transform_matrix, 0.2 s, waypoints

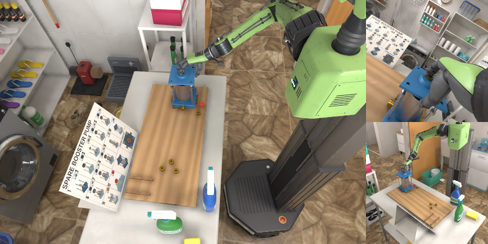R 447 -404 233, 36 7 -93, 92 -15 35, 69, tips 10 5 124, 24 83 126, 7 94 125, -10 43 56. Base. Camera 480 484 1169, 1 -54 -84, -100 7 -7
matrix: 0.113 0.924 0.364 0.447 0.987 -0.147 0.066 -0.404 0.115 0.352 -0.929 0.233; gripper: 0.069; thumb: 0.010 0.005 0.124; index: 0.024 0.083 0.126; middle: 0.007 0.094 0.125; ring: -0.010 0.043 0.056
base: 0.000 0.000 0.000

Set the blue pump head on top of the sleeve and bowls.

matrix: 0.111 0.917 0.382 0.448 0.987 -0.147 0.065 -0.404 0.116 0.370 -0.922 0.229; gripper: 0.054; thumb: 0.012 0.034 0.121; index: 0.023 0.076 0.125; middle: 0.008 0.076 0.123; ring: -0.010 0.042 0.056
